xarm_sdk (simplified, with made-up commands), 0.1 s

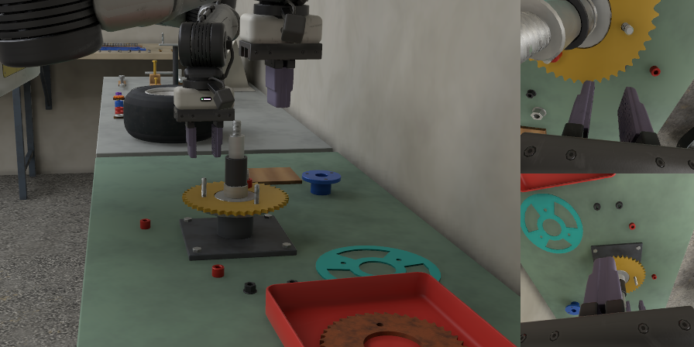R 504 -335 272, 0 0 -100, -97 -24 0, 0. L 406 -80 139, 1 -7 -100, -99 -15 0, 30. Base. Camera 419 -1238 418, 7 96 -27, 100 -6 3
right.set_servo_cartesian([504.5, -334.8, 271.5, -179.8, 0.2, -76.4])
right.set_gripper_position(0)
left.set_servo_cartesian([405.6, -80.0, 138.8, -179.8, -3.9, -81.7])
left.set_gripper_position(268)
base.move(0.0, 0.0, 0.0)

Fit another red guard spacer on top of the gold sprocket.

right.set_servo_cartesian([504.3, -334.8, 271.5, -179.8, 0.1, -76.4])
left.set_servo_cartesian([362.4, -80.9, 122.5, -179.8, -3.9, -64.2])
base.move(0.0, 0.2, 0.0)
